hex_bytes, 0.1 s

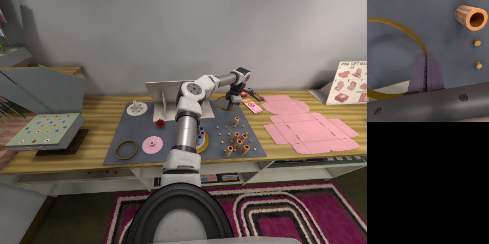R 294 525 587, 0 100 0, -2 0 -100, 2. Base. Head -3 48. Camera 615, 0 74 67, 100 0 0

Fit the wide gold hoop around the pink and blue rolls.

7958A772E8067F57CCFFD800800800800800
